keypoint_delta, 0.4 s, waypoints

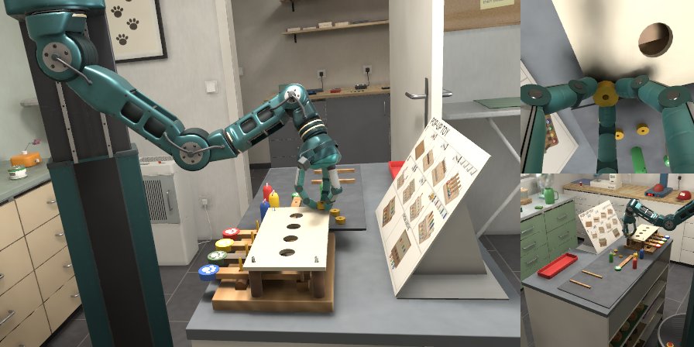R 107 354 934, 0 100 1, -55 -1 84, 20, tips 0 -20 151, 15 9 151, -15 9 152. Base. Camera 466, -3 28 96, 100 10 0

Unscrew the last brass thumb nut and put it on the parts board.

R500499500504500525499501472t500502499i497498499m503498499 B500500500
